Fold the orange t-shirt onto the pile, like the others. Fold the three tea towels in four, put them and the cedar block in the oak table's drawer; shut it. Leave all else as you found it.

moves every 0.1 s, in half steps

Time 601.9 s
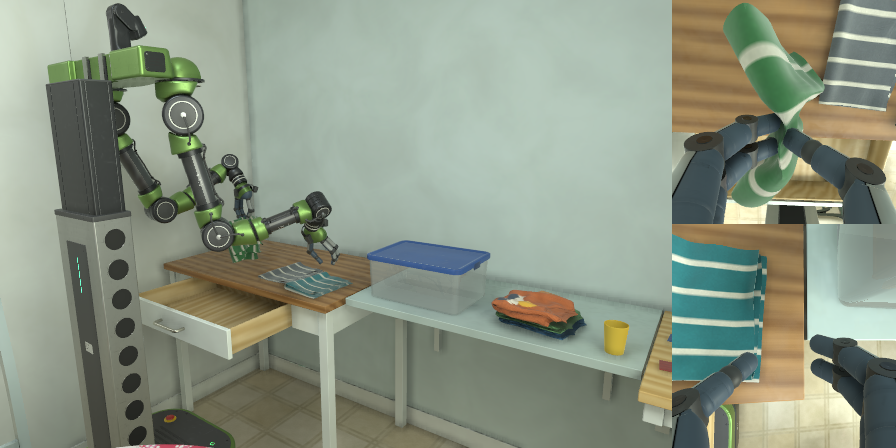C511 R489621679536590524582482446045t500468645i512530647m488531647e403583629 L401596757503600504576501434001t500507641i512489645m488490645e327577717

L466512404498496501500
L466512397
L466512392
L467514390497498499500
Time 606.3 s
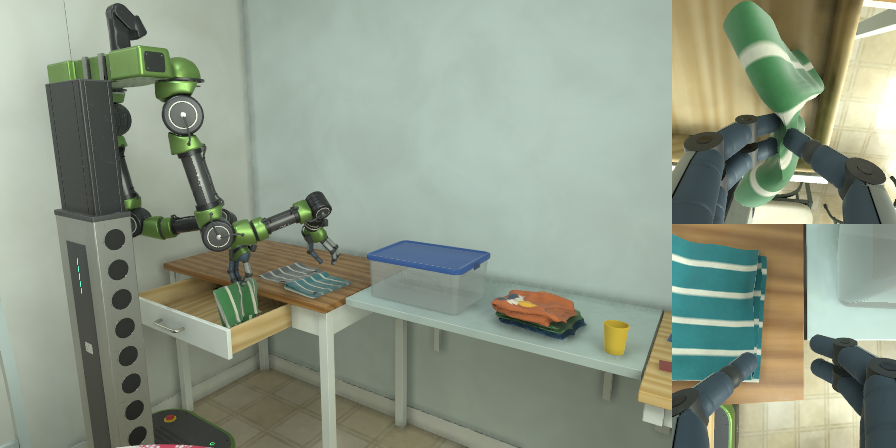C511 R489621678536590524582482446045t500468645i512530647m488531647e403583629 L411638670499600500578501438001t500507641i512489645m488490645e312584690

hold
hold
hold
hold
hold
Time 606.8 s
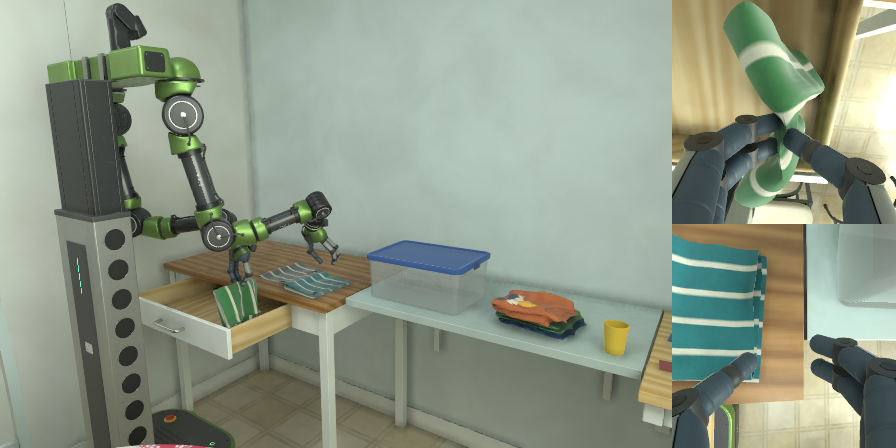C511 R489621678536590524582482446045t500468645i512530647m488531647e403583629 L411638670499600500578501438001t500507641i512489645m488490645e312584690

hold
hold
hold
L494510501
L491522505
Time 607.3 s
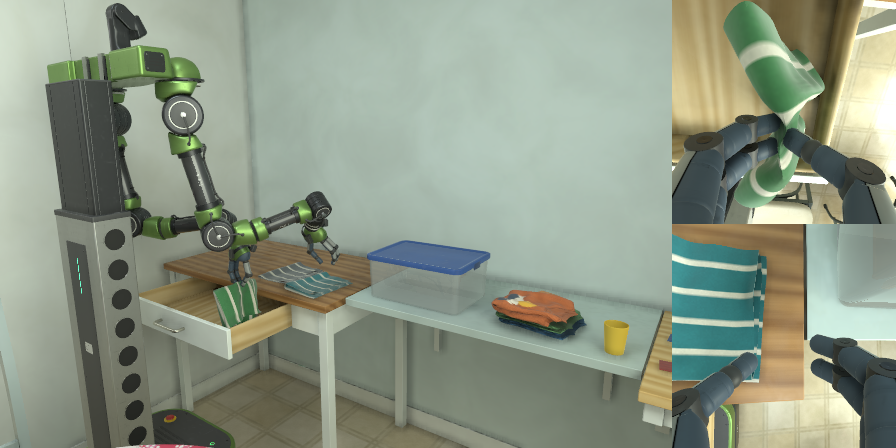C511 R489621678536590524582482446045t500468645i512530647m488531647e403583629 L411639670499600500578501438001t500507641i512489645m488490645e312584690

L485536509
L479542515
L470550520
L463556527
